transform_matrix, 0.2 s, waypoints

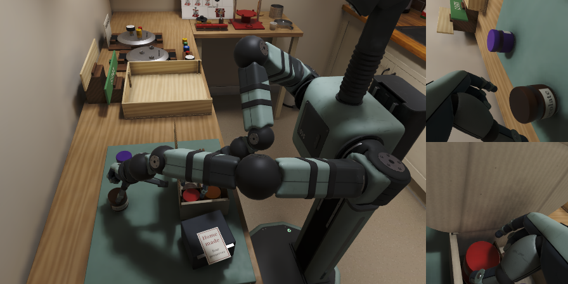R 478 30 946, 35 35 -87, 71 -70 0, 40, tips 12 3 105, 12 75 105, 6 36 60, -8 34 54. L 704 5 949, 48 12 -87, -26 97 -1, 53, tips 13 5 104, 13 -83 105, 5 -37 62, -9 -34 55. Base. Camera 534 580 1619, -15 -74 -66, -99 16 5
right matrix: 0.611 0.712 0.346 0.478 0.619 -0.702 0.353 0.030 0.495 -0.002 -0.869 0.946; gripper: 0.040; thumb: 0.012 0.003 0.105; index: 0.012 0.075 0.105; middle: 0.006 0.036 0.060; ring: -0.008 0.034 0.054
left matrix: -0.836 -0.259 0.483 0.704 -0.227 0.966 0.124 0.005 -0.499 -0.006 -0.867 0.949; gripper: 0.053; thumb: 0.013 0.005 0.104; index: 0.013 -0.083 0.105; middle: 0.005 -0.037 0.062; ring: -0.009 -0.034 0.055
base: 0.000 0.000 0.000

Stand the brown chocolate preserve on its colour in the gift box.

right matrix: 0.609 0.736 0.296 0.459 0.662 -0.676 0.322 -0.001 0.437 0.000 -0.899 0.971; index: 0.012 0.076 0.105; middle: 0.006 0.036 0.062; ring: -0.008 0.034 0.055
left matrix: -0.836 -0.259 0.484 0.703 -0.227 0.966 0.124 0.005 -0.499 -0.006 -0.866 0.949; gripper: 0.052
